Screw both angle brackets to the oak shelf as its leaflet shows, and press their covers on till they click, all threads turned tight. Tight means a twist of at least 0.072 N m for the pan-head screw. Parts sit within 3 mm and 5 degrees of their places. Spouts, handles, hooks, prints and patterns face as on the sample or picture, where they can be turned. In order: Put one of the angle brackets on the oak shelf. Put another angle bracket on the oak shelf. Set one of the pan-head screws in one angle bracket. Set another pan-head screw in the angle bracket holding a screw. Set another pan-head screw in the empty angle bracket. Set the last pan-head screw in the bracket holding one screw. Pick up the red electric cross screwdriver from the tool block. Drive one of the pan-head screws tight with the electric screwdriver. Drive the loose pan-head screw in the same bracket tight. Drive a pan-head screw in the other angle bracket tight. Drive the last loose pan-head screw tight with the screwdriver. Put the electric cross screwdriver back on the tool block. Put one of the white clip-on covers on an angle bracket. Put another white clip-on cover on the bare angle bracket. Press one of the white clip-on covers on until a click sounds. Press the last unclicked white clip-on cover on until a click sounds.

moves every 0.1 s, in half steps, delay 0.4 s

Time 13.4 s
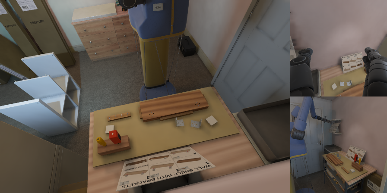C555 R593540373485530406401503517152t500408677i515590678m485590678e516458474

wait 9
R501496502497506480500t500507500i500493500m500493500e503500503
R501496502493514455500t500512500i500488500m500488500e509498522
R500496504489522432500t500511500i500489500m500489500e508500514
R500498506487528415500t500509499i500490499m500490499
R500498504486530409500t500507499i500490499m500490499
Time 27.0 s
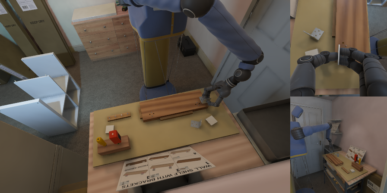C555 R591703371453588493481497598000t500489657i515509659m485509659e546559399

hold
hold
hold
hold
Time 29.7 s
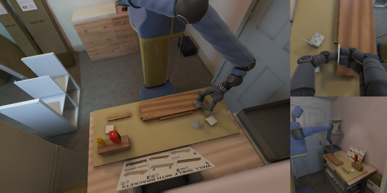C555 R581708367453588493481498598000t500489658i515508659m485508659e540561394

hold
Rt500507496i500493496m500493496
Rt500501500i500499500m500499500
Rt500498500i500501500m500501500
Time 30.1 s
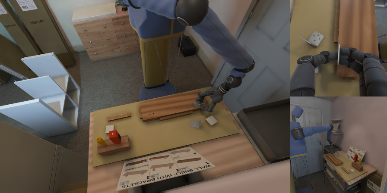C555 R581710367453588493481498598000t500489657i515508659m485508659e540563394

Rt500497500i500503500m500503500
Rt500496500i500504500m500504500
Rt500492500i500509500m500509500
R499498503t500492500i500510500m500509500
Ri500507500
Rt500498501
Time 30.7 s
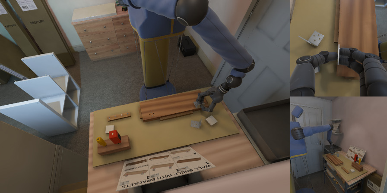C555 R581710367453588493481498598001t500487658i515510660m485510660e540563394

hold
hold
hold
R501490502
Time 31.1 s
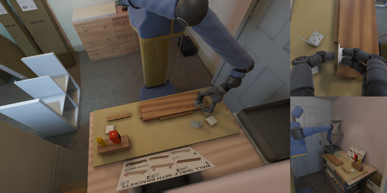C555 R581710367453588493481498598019t500478658i515520659m485520660e540563394

R501482502
R501466502
R499452503500498500500t500497500i500503501m500503501
R499440503499492503500e502454512
R499436503497484503500e507444519
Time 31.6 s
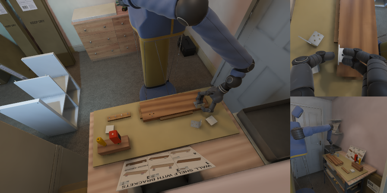C555 R581709367453588492481499598019t500478659i515520660m485520660e540562394

R500432500497476503500
R499432496495470504500i500501500m500501500
R499432492495464504500
R498436488494462502500
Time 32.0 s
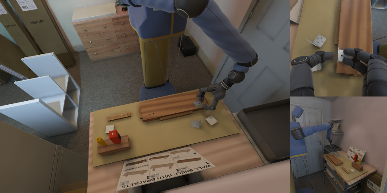C555 R581698366453588489476499597024t500476659i515523660m485523660e539551396

R498446477494462502500e479462502
R497462471495462504500e476482492
R495492465497462503500
R495518464497464503500e483516483
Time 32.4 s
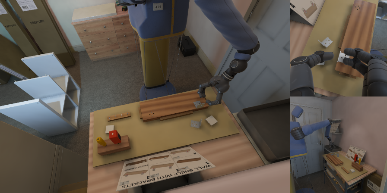C555 R581684364456586474452502588026t500475659i515523660m485523660e538537401

R497540469495462504500e480540471
R498556477495462504500e485548472
R498564484495462504500e478560466
R498566490495464504500e466574457
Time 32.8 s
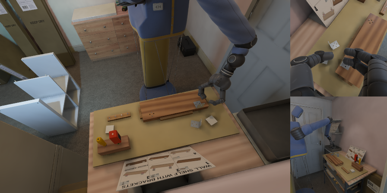C555 R580680357462584462433503574026t500475659i515523660m485524660e534533400

R498562494496466501500e464578458
R496556495496468501500e473562470
R499546498497472503500e475554475
R500536500497478503500e474552476
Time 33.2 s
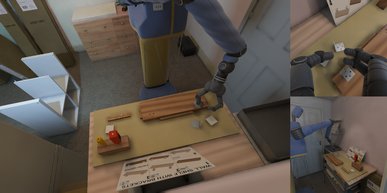C555 R580694352472582450413501550026t500475659i515524660m485524660e529546391

R501526502498486501500e480542482
R501516502498492501500
R501506502498496501500
hold
